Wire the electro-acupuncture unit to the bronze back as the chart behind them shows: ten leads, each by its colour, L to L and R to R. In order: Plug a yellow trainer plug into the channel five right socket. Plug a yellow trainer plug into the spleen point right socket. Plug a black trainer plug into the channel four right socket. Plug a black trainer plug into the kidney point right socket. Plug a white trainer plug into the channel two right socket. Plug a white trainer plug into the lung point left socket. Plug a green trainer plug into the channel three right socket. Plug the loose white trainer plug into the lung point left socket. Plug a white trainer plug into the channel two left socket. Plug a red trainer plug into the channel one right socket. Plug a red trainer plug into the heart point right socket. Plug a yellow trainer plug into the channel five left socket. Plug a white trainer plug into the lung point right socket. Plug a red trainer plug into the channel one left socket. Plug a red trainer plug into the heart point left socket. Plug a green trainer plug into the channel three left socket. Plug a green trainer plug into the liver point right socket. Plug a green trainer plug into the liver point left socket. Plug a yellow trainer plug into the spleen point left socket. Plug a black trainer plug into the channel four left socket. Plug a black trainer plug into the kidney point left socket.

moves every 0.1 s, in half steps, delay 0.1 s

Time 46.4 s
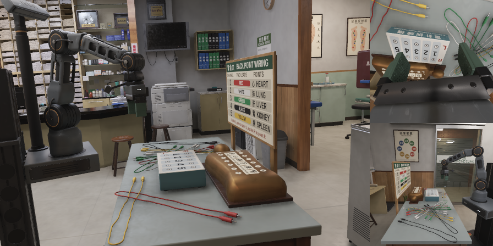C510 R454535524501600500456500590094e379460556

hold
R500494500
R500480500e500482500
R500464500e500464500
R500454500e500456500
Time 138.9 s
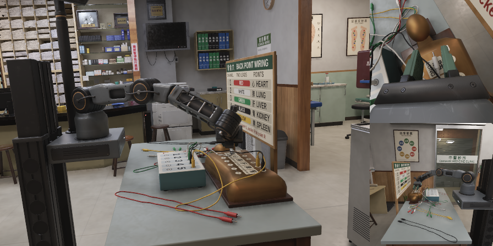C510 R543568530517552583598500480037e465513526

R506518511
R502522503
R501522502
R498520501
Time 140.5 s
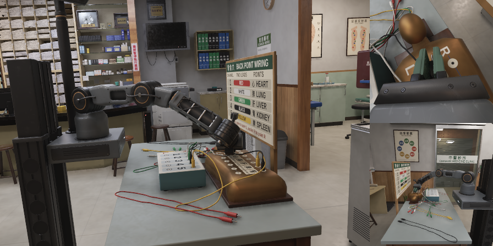C510 R545575533520550584597500476011e466516526

hold
R507496499500508500500
R517494502500516500500
R527494502500526500500
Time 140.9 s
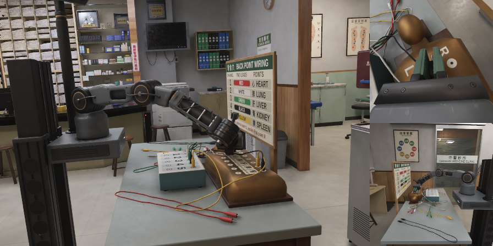C510 R546574533524550583596500472011e465515526

R530498502500530500500
R526500500500526500500
R517504499498520501515
hold
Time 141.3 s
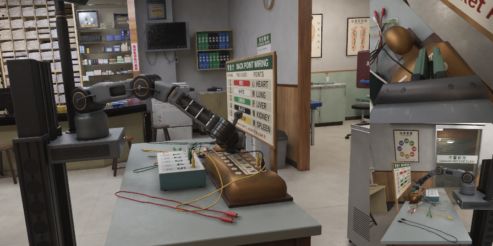C510 R552574533539550577589500455011e465509527

hold
hold
R502500499
hold
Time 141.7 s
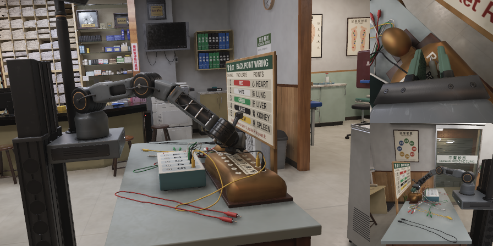C510 R552574533541550576588500452026e465508528

R500498500
R500486500
R499476498500500497510
R497472490502492499500
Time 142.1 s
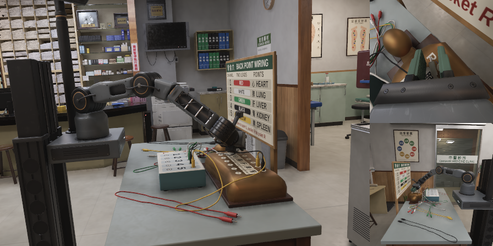C510 R552572533541550576588500452026e465507528

R494476479500486500500
R494482477500484500500
R494486482500486500500
R495494491500492500500
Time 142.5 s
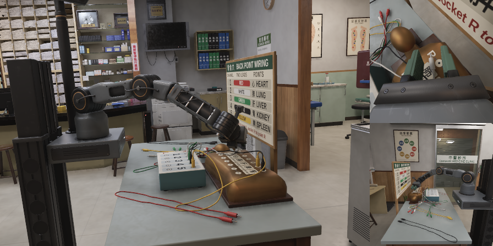C510 R551567529534550580592500461036e465510526

hold
hold
R496502488500498500489
R489504476
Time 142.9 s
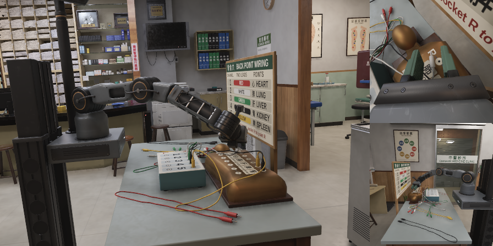C510 R550567528532550580593500463036e465512525

R485506471500498500500
R487506474500496500500
R489508476
R488510479500498500500
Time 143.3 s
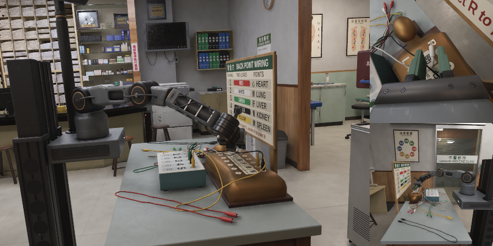C510 R548568522530550581594500465025e464516523

R491514489
R499520496
R502524499
R500520500
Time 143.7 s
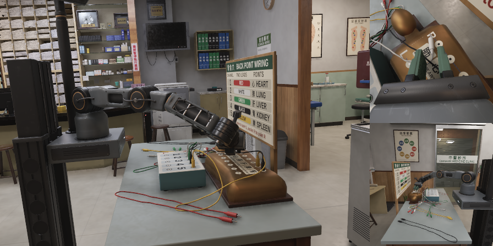C510 R546572520529550581594500466025e463520521

R498512501
hold
hold
R501502502
